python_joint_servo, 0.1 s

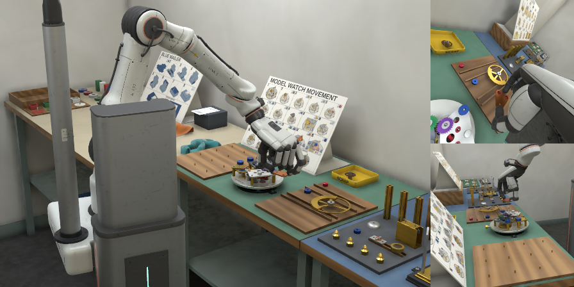R joints 77 12 120 -67 53 90, 62 -533 98, -2 -1 -100, -80 -60 2, 27, tips 24 32 155, 24 97 157, 9 64 89, -15 60 80, -31 59 72. Torso joints 519. Base. Camera -1591 372 872, 87 -36 -34, -38 -92 0
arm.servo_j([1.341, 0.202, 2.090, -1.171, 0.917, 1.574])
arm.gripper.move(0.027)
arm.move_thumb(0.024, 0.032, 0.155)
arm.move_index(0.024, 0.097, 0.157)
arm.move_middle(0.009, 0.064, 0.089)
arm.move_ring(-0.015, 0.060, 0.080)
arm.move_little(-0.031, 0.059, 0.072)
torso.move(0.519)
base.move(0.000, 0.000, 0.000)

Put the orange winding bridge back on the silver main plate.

arm.servo_j([1.242, 0.185, 2.068, -1.129, 0.910, 1.497])
arm.gripper.move(0.012)
arm.move_thumb(0.024, 0.040, 0.152)
arm.move_index(0.025, 0.089, 0.154)
arm.move_ring(-0.015, 0.060, 0.079)
